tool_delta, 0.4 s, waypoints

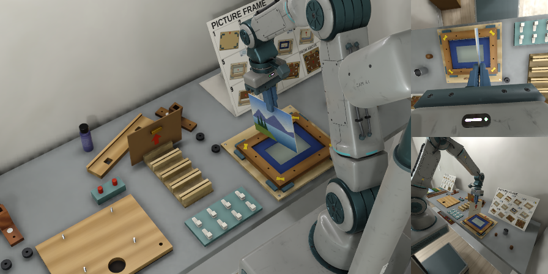R 177 1020 1064, 23 96 -18, -79 7 -61, 2. Base. Camera 1224, 0 73 68, 100 0 0

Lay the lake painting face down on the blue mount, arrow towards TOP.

R497490518506510557498 B500500500
